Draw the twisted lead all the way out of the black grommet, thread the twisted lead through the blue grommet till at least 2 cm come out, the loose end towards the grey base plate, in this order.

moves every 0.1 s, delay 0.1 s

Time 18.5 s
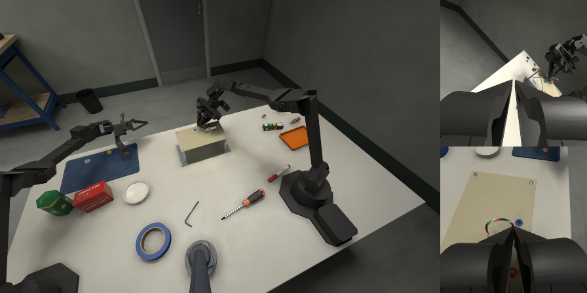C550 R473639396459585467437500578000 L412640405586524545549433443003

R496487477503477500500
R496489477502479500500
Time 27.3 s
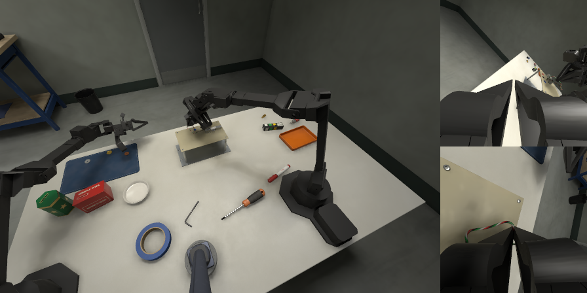C550 R463635394458589519436456563000 L412640405586524545549433443003

hold
hold
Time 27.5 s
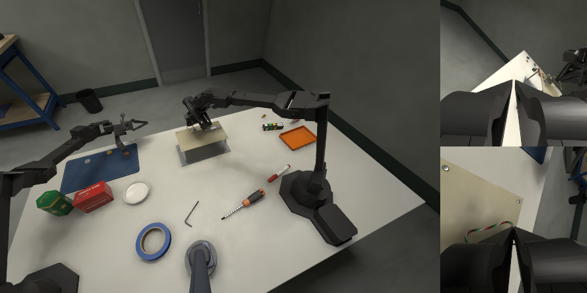C550 R462635394458589519436456563000 L412640405586524545549433443003

hold
R499492500
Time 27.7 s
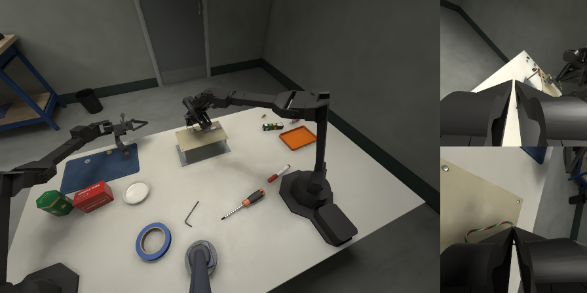C550 R462635394458589519436456563000 L412640405586524545549433443003

R501493500
R502493500
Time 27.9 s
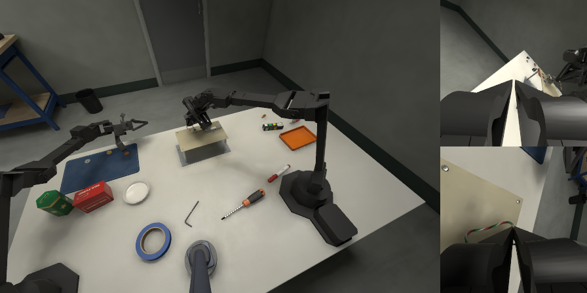C550 R462635394458589519436456563000 L412640405586524545549433443003

hold
hold
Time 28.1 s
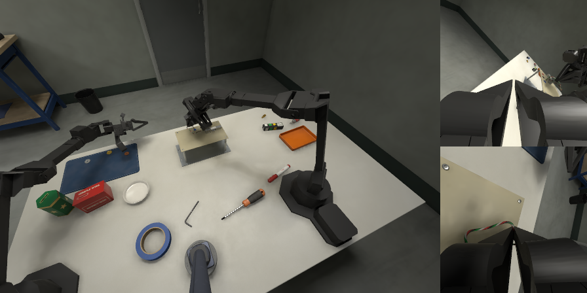C550 R463636394458589518436457563000 L412640405586524545549433443003

hold
hold
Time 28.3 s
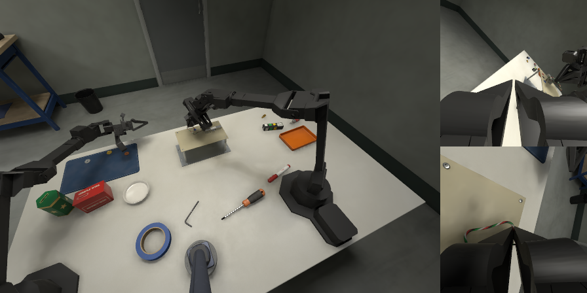C550 R463636394458589518435457563000 L412640405586524545549433443003

R500491503
R500493504
R500494504
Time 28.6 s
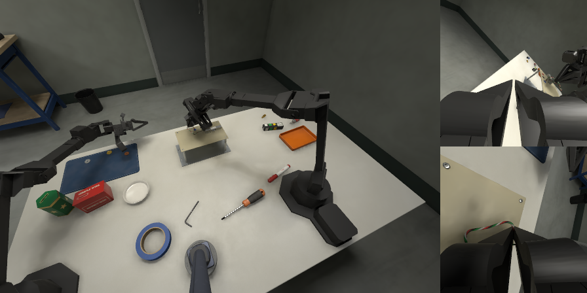C550 R463637394458589518435457563000 L412640405586524545549433443003

hold
hold
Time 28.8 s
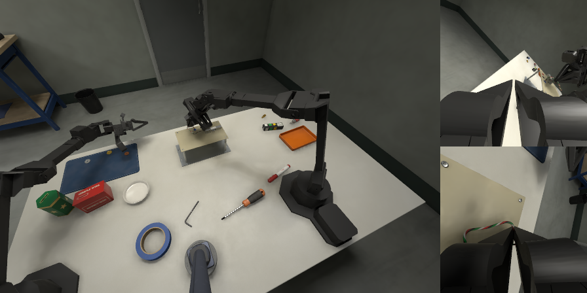C550 R463637395458589518436456563000 L412640405586524545549433443003

hold
R500485501
R501479499
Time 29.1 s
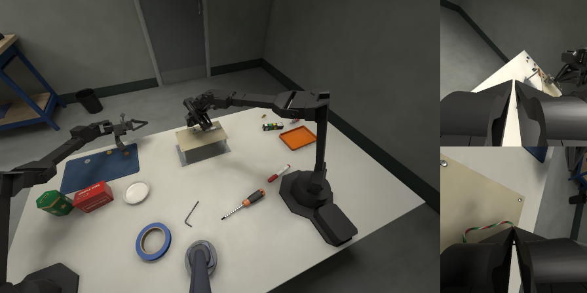C550 R463637395458589518436456563000 L412640405586524545549433443003

R505478496
R507477494
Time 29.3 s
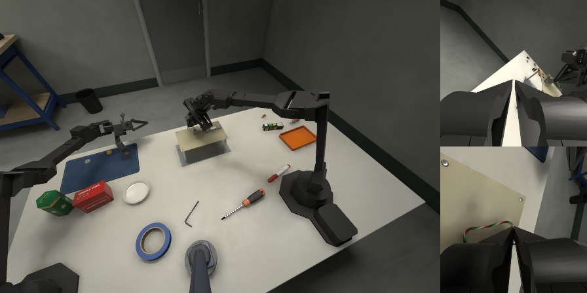C550 R463637394459589518435457563000 L412640405586524545549433443003

R509477493
R510478492
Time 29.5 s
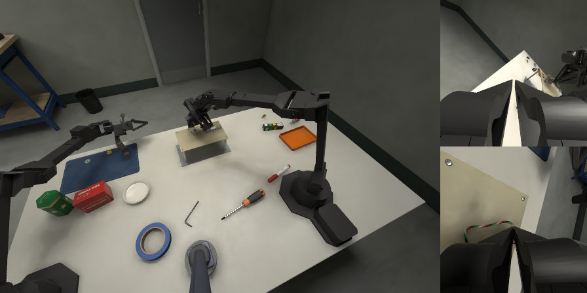C550 R464637394460590517435459564000 L412640405586524545549433443003

R506480494
R503481496
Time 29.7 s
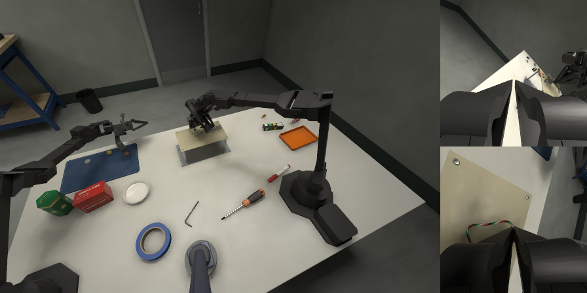C550 R466638393460590517435459564000 L412640405586524545549433443003

hold
hold
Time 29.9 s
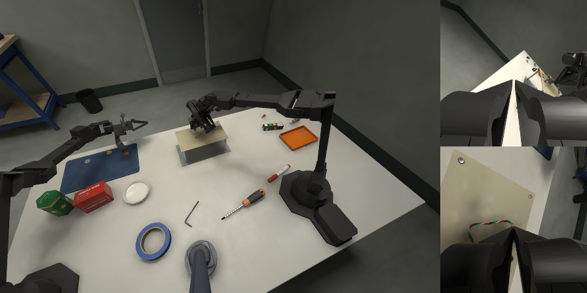C550 R467638392460590517435459564000 L412640405586524545549433443003

hold
hold
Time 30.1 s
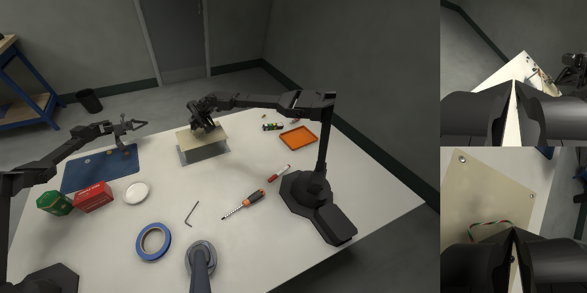C550 R467639392460590517435459564000 L412640405586524545549433443003

R498486501498498502500
R498494503494496500500
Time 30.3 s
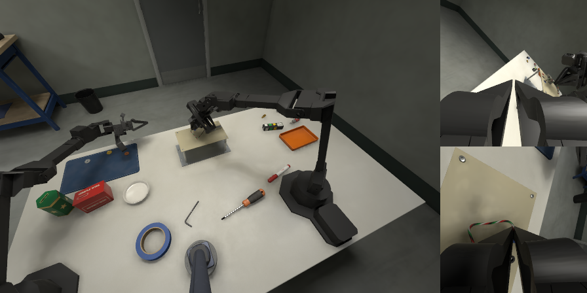C550 R467639392460590517435459564000 L412640405586524545549433443003

R498497504489494500500
R498502505486493500500
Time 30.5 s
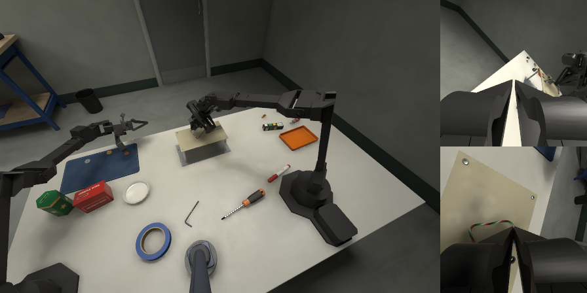C550 R467638391460590514433460563000 L412640405586524545549433443003

R499499505483492501500
R499496504483492503500
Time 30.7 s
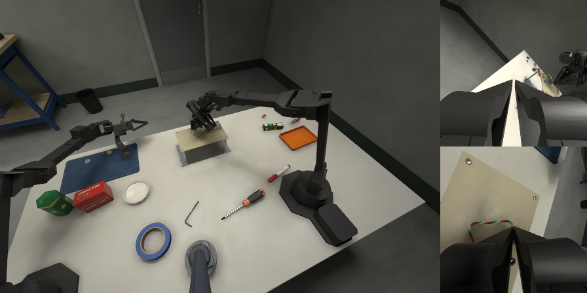C550 R467640392461592506430466563000 L412640405586524545549433443003

R499493505482492505500
R498493505482492505500
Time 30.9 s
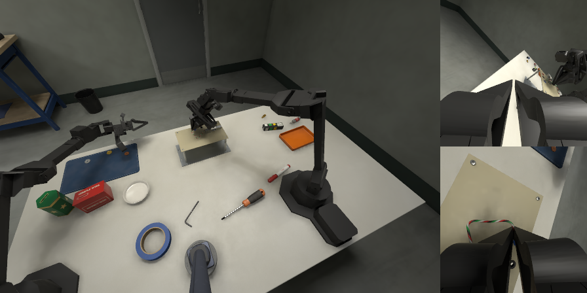C550 R467640392461592495427472563000 L412640405586524545549433443003

R498492506482493506500
R498492506482493506500
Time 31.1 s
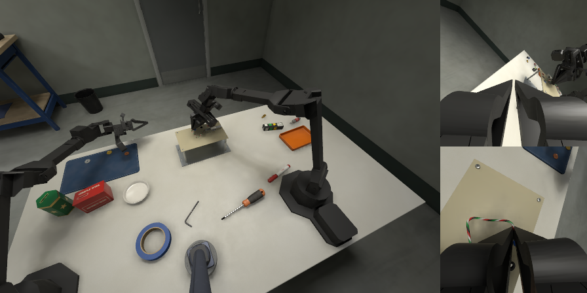C550 R467640392460590485425477562000 L412640405586524545549433443003

R498492506482493506500
R498493506482493506500
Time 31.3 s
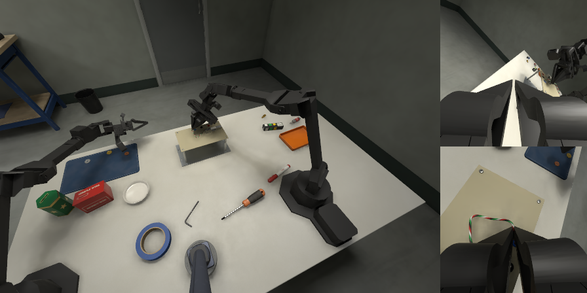C550 R467640393459587474423482561000 L412640405586524545549433443003

R498493505481494506500
R498493505481494506500
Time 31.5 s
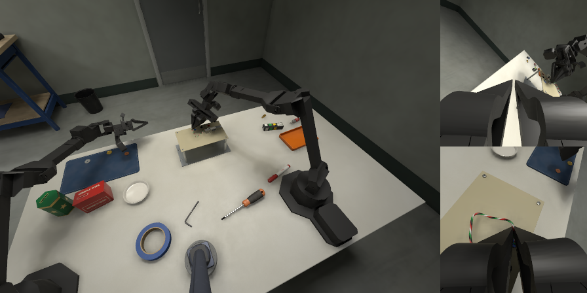C550 R467640393458583464421486560000 L412640405586524545549433443003

R498493504481495507500
R499493504482495508500
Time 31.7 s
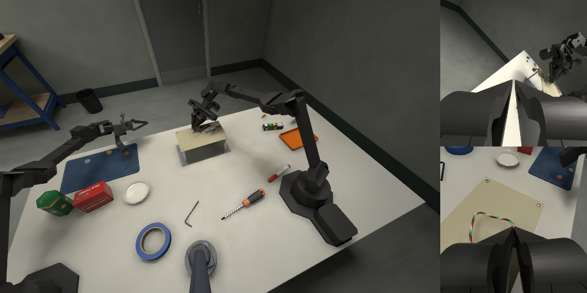C550 R467640394457578454420491559000 L412640405586524545549433443003

R499494504482495508500
R500494505483495508500
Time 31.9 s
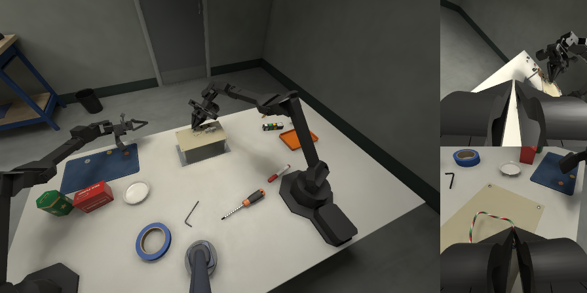C550 R467640394457571445418494557000 L412640405586524545549433443003

R500494504486496508500
R501494504489497507500
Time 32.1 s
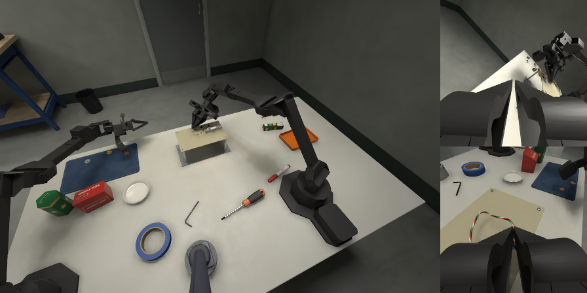C550 R467640394456564437417497556000 L412640405586524545549433443003

R500493503
R500493503497499504500
